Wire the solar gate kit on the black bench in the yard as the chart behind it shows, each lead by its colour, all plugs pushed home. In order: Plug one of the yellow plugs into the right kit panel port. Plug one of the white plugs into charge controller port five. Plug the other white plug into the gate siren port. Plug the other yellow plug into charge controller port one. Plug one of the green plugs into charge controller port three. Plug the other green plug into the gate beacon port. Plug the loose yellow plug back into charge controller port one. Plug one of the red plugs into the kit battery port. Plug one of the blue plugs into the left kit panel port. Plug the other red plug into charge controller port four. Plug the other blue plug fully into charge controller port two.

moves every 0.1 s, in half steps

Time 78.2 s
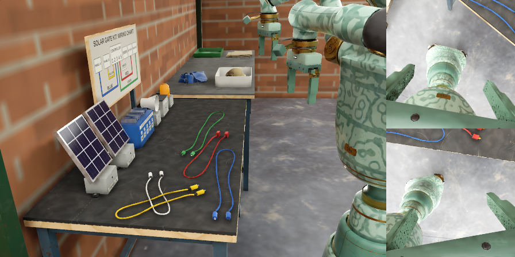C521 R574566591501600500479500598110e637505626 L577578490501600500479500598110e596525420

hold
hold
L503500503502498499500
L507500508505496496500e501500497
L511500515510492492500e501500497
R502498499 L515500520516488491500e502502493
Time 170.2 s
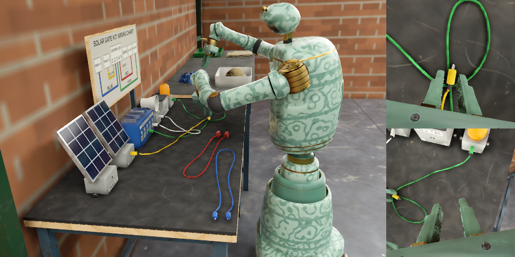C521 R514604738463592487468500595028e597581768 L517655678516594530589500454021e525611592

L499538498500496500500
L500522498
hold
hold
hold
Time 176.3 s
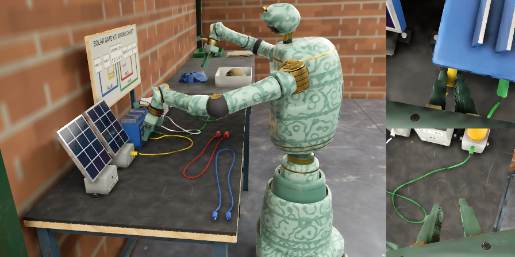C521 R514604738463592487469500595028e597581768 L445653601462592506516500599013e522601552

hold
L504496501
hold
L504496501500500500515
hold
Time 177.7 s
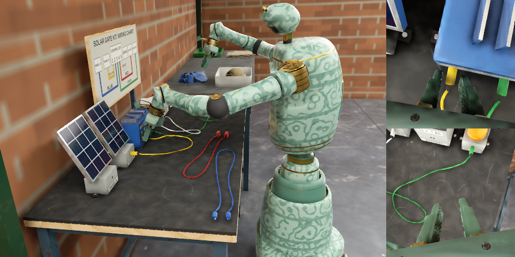C521 R514604738463592487468500595028e597581768 L446653601461592506516500599028e523601551

hold
hold
L508464500500502498500
L519430505499510498500
L558428517498534493500
L598450527495558486500
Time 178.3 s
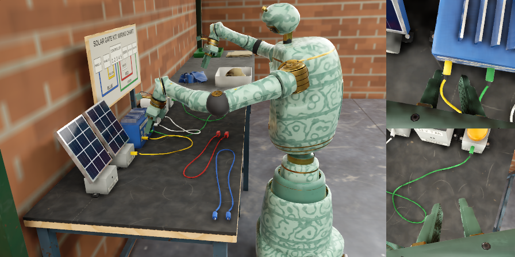C521 R514604738463592487468500595028e597581768 L451643602464593509526500597028e523597548

L620464533492572483500
L627474537489578485500
L630484540487578484500
L630492540485578486500
L628500539485578488500
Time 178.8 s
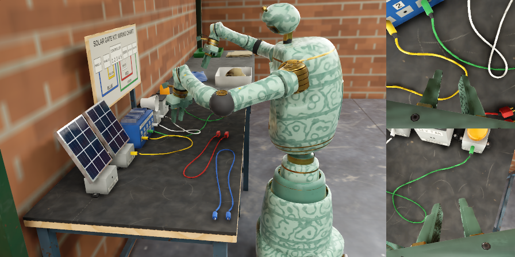C521 R514604738463592487468500595028e597581768 L483636612486597517581501558028e525595540

L627510537484578490500
L627516537482578491500
L624520538481576495500
L617528536482572497500
L607538534484566500500
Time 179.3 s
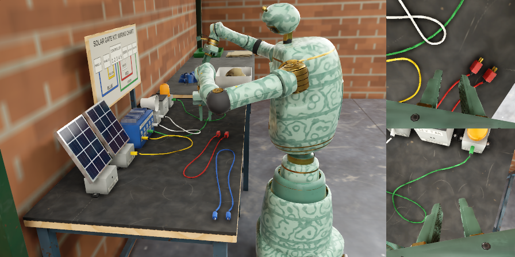C521 R514604738463592487468500595028e597581768 L515641622499600506600501494028e523595547

L582546525487552501500
L558548517492534500500
L531530508496518499500
L512510503
L502500500
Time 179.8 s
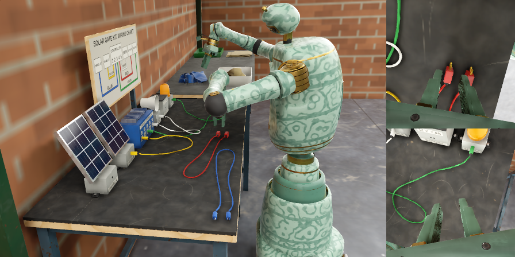C521 R514604738463592487468500595028e597581768 L528650626500600500594500466028e521600555

hold
L500502500
L500516502
L499530504500498500500
L501536502
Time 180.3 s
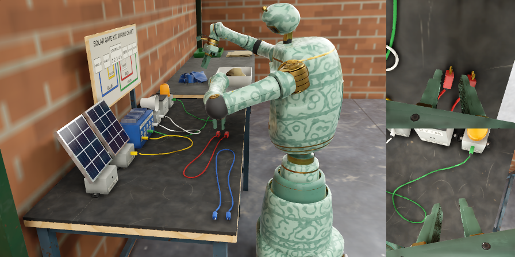C521 R514604738463592487468500595028e597581768 L528654627500600500594500467028e522602555

L501534502
L502530500e511532499
L500524500
L500514500
hold
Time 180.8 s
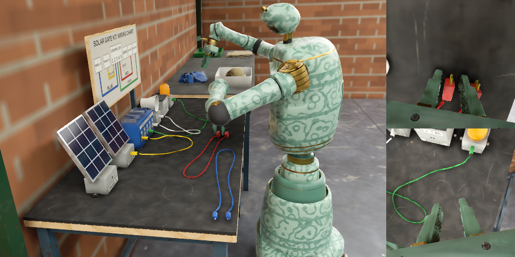C521 R514604738463592487468500595028e597581768 L528660627500600500594500467028e524609555

hold
hold
R500498500500500500509 L502498499500500500472
hold
hold
R502500499 L500500500
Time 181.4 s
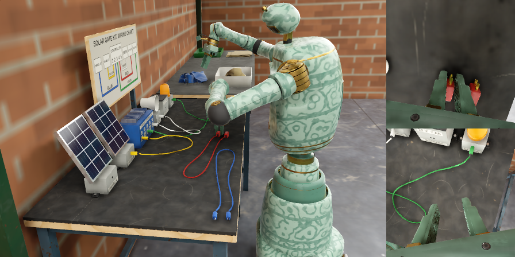C521 R514604738463592487468500595037e597581768 L528660627500600500594500467013e524609555

L499484498
L500454494
R504500478492504498500 L491430504500484494500
R509506440479514493500 L481422526497456481500
R514512406466522489500 L471430548496434468500
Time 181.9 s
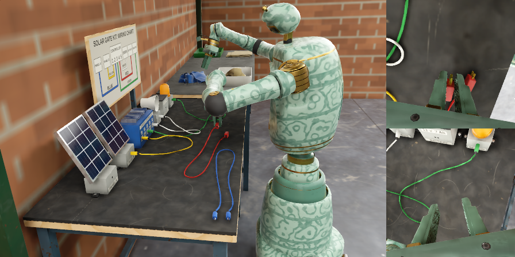C521 R515604732464592483473507596037e596581768 L526648628506600499598494481013e521598557

R518516383458526487500 L467446566499420463500
R521518371451528490500 L467460572506414462500e493486537
R521518363449530491500 L467466574514412462500
R520516365448530495500 L464468575522410464500
R518516366449528497500 L464468575527410468500
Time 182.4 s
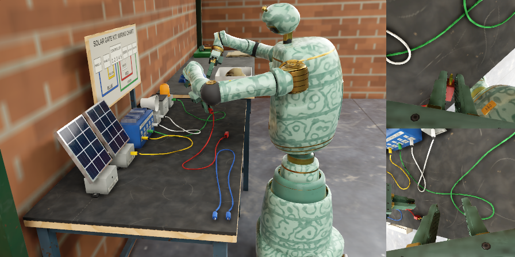C521 R520609699464582455500548588037e594585767 L517637647534591522576460551013e518592566

R510524372452524500500 L464468575530412473500
R498538380462520503500 L463468573533414477500
R486546403474512504500 L467472566533422484500
R475548430 L472476553532434490500
R477536459496502501500 L482482537522456495500
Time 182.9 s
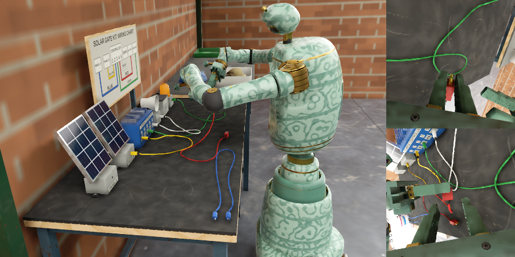C521 R518619672456567440512570570037e584595763 L508629665518574565518433572013e520599561

R488518482 L494492517511480499500
L501498504504494501500
hold
hold
R492510490
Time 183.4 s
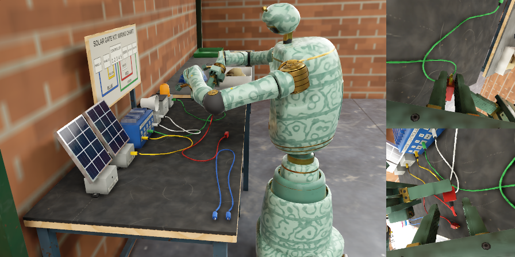C521 R517621669455567440512571570037e582596761 L507628667512571570512429570013e520600560

R485522480
R482526475
R486524476
R488520481
R489516485
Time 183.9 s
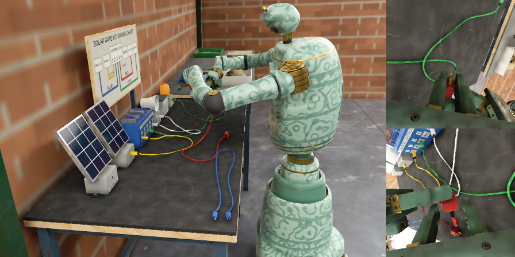C521 R512627664456567440512571570037e576601757 L507628667512571570512429570013e520600560

R494508492
hold
hold
R502500499
hold
R500500498500500500463
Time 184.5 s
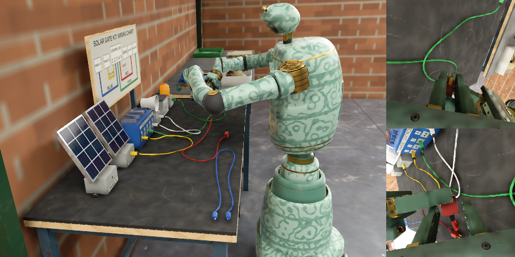C521 R512629663455566440512571570034e575602756 L507629667512571570512429570013e520600560

hold
hold
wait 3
L502498500500500500515
hold
hold
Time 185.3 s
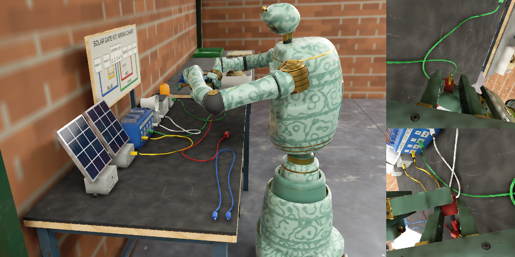C521 R512629663455566440512571570022e575602756 L507628667512571570512429570028e520600560

hold
R502498500 L498494493
L492472473
R497500503502500500500 L484450448
R485506519511500499500 L479442422495502503500
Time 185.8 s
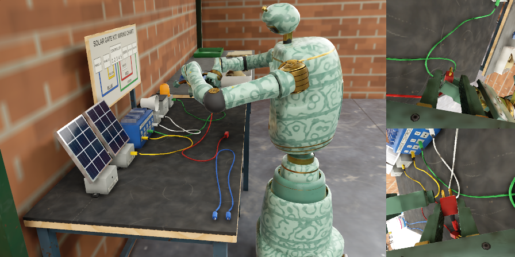C521 R511629664455567441512570571022e575602756 L504622660512571569512430570028e520597556

R469512540521500497500 L475446403488504507500
R453522562533500494500 L474458390481506512500
R438528581543500492500 L475472380478508515500
R426532595550500490500 L474480376475510518500
R420534601554500491500 L475484374472510520500
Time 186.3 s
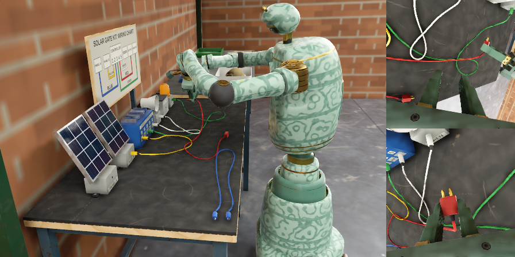C521 R495636683461586468515541590022e569596753 L497612630505583555525445580028e525586539

R417536605556500492500 L474484374474510522500
R418538601556502492500 L476484376475512525500
R422546587547502493500 L476484374475514525500
R429550568536500497500 L475484372475514525500
R444552541521500499500 L475482374477514527500
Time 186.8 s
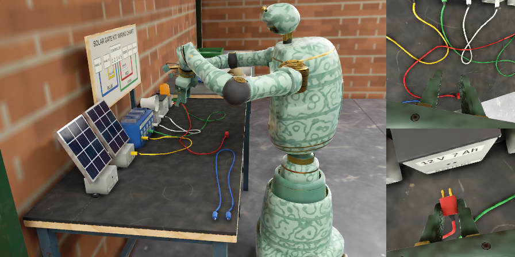C521 R475649705467594504516502599022e556594742 L491608597490592537544471585028e536580523

R463544517e479514470 L476484376478514528500
R483526504 L476484376480516528500
L475484380482516529500
L480486394483514525500
L484490416487512519500
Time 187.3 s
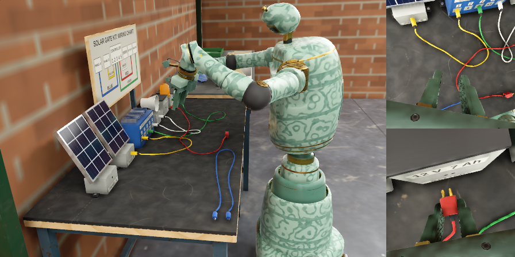C521 R472653706466594505516500599022e554596738 L485604567472593525559496580028e549580510

L490494452493506513500
L496498483
hold
hold
R495500505
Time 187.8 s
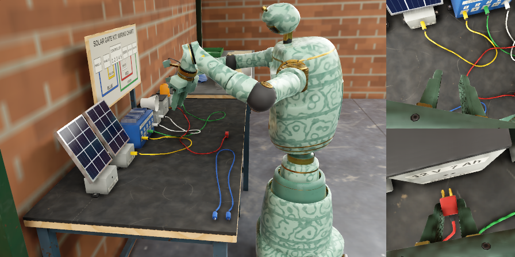C521 R471653706466594505516500599022e554596738 L484604563469592524561500579028e553580507

R487502511
R484504514
R486502515
R487500509
R489498503
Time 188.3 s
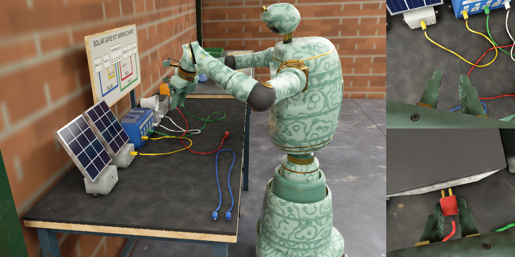C521 R467654709466594505516500599022e552597736 L484604563469592524561500579028e553580507

R487498503
R484498504
R483500504
R479500503
R476500504
